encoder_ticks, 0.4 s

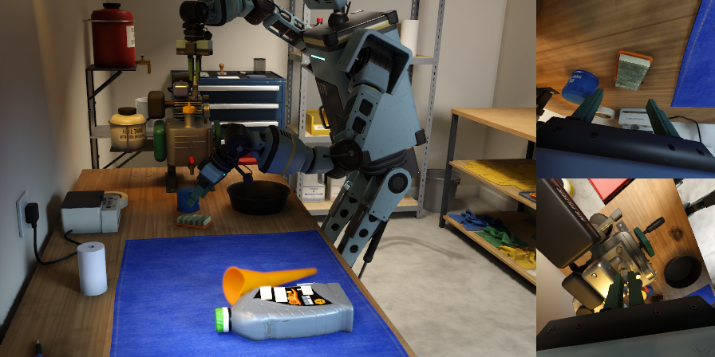R joints 144 -7 -132 53 -34 82 154, 566 7 1139, 0 0 -100, -93 38 0, 10. L joints 44 34 -1 82 50 -78 150, 591 421 858, 50 -26 -82, 45 89 0, 75. Torso joints 461. Base. Camera 685 1890 1353, -19 -94 -29, -98 19 2
3685,1963,544,2646,1656,2976,3801,10,2553,2434,2037,2979,2616,1165,3755,75,461,0,0,2048

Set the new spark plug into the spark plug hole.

3685,1963,544,2646,1656,2976,3801,22,2553,2434,2037,2979,2616,1165,3755,75,461,0,0,2048
